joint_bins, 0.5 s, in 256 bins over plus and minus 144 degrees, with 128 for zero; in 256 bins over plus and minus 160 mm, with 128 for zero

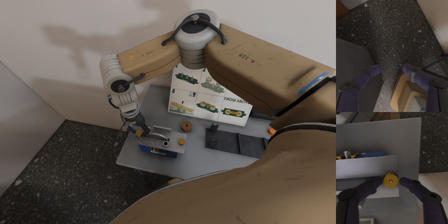R joints 95 -4 -110 80 -71 8 132, 380 -49 939, 0 0 -100, 74 68 0, 28, tips 0 -24 146, 0 21 146. L joints 119 71 -119 131 -79 -15 -98, 350 432 1020, 32 14 -94, 41 -91 0, 36, tips 0 27 146, 0 -26 146. Torso joints 579. Base. Head -29 53. Camera 83 -33 1440, 53 -29 -80, -48 -88 0

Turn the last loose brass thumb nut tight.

134 125 118 131 139 134 78 74 128 127 128 128 129 128 128 128 128 128 128 128 128 74 128 128 128 128 128 128 128 128 128 128 128 128
